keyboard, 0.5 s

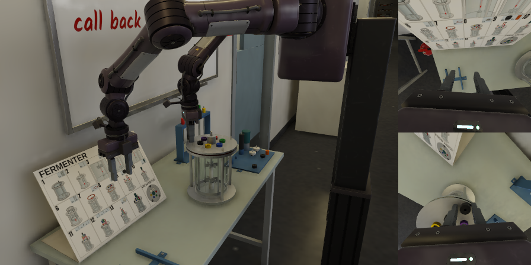R -41 456 1189, 1 100 0, -21 0 98, 33. L -244 452 880, 0 100 0, 66 0 75, 44. Base. Camera 691, -1 34 94, 100 2 0

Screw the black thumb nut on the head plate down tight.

R> q60
